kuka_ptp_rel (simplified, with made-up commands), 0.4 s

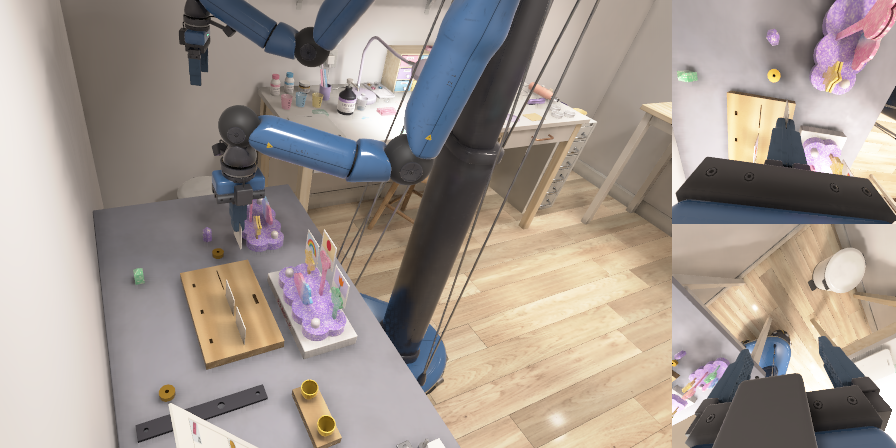R joints 19 24 90 0 -114 -11, 539 -375 249, 0 0 -100, -14 -99 0, 94. L joints -11 2 99 0 -101 114, 443 149 134, 0 1 -100, -97 -24 0, 0. Torso joints 831. Base. Camera 463 910 742, -23 -76 -61, -97 18 14

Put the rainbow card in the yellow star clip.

R: PTP_REL {A1 0.00, A2 0.03, A3 -0.07, A4 0.00, A5 0.03, A6 0.00}
L: PTP_REL {A1 -12.10, A2 -3.23, A3 6.28, A4 0.06, A5 -2.83, A6 9.35}
L: GRIP(0.2)
